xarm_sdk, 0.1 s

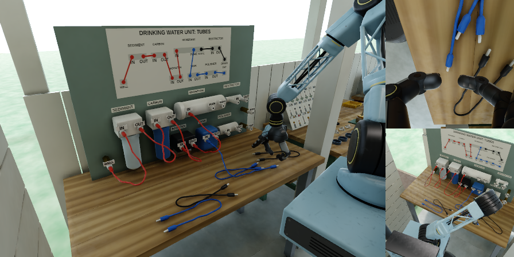R 476 -285 70, -4 -11 -99, 96 -26 -1, 26, tips 0 -26 158, 30 124 158, 0 23 160, -30 125 157. Base. Camera 8 627 636, 71 -58 -39, -64 -76 -3
arm.set_servo_cartesian([476.4, -285.0, 70.3, -179.4, 6.8, 74.9])
arm.set_gripper_position(144)
arm.move_thumb(0.0, -25.7, 157.6)
arm.move_index(30.3, 124.0, 157.7)
arm.move_middle(0.0, 23.4, 160.0)
arm.move_ring(-30.3, 124.7, 156.6)
base.move(0.0, 0.0, 0.0)

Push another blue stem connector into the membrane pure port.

arm.set_servo_cartesian([476.2, -287.2, 55.2, -180.0, 7.2, 73.4])
arm.move_thumb(0.0, -25.6, 157.6)
arm.move_index(30.3, 125.1, 157.1)
arm.move_middle(0.0, 23.2, 159.9)
arm.move_ring(-30.3, 125.2, 156.1)
